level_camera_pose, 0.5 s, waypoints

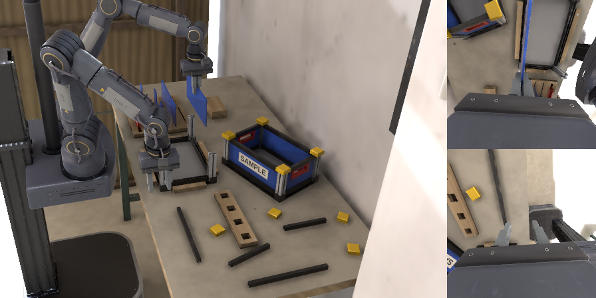R -151 940 1231, 0 100 0, -95 0 -32, 45. L -64 853 1711, 1 100 -2, -95 0 -32, 3. Base. Camera 1086, 2 54 84, 100 -4 0
R462735558500600500405500468045 L484713678501600498405500468003 B500500500

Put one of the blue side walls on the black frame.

L490719656501600496405500468000
